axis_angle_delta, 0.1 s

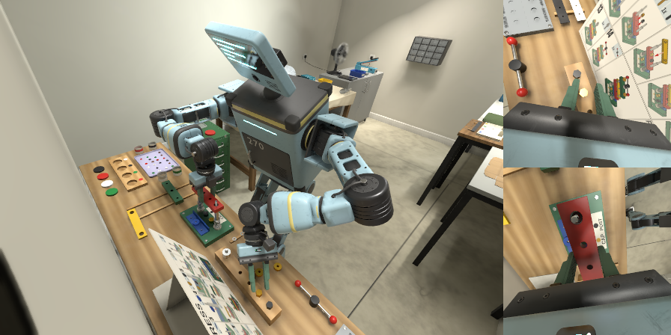R 408 -22 143, 1 -1 -100, -99 11 -1, 39. L 502 335 91, 38 52 -76, 81 -59 0, 29. Base. Camera 804 539 761, -62 -54 -58, -68 73 5

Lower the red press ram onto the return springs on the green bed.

right position: 0.0 0.0 -1.7; gripper: 3.0
left position: 0.0 0.0 0.0
base: 0.0 0.0 0.0
